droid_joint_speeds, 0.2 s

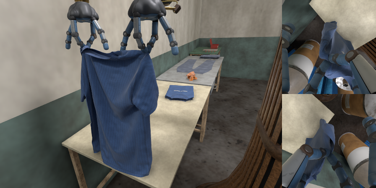R joints 0 80 -86 108 79 -89 27, 455 247 1413, 1 14 -99, 18 97 14, 0, tips 0 -10 174, 116 0 177, 0 6 171, -116 0 177. L joints 37 85 -87 88 80 -99 140, 768 229 1425, 1 14 -99, 0 -99 -14, 0, tips 0 11 174, 116 0 177, 0 -9 173, -116 0 177. Torso joints 747. Base. Camera 205 794 1492, 42 -82 -39, -90 -44 -6

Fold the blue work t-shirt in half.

[0.35, -0.08, -0.11, 0.36, -0.09, 0.08, 0.02, 1.00, 0.000, 0.000, 0.000, 0.000, 0.000, 0.000, 0.000, 0.000, 0.000, 0.000, 0.000, 0.000, -0.24, -0.02, -0.09, -0.07, 0.00, 0.04, 0.18, 1.00, 0.000, 0.000, 0.000, 0.000, 0.000, 0.000, 0.000, 0.000, 0.000, 0.000, 0.000, 0.000, 0.013, 0.000, 0.000, 0.00]
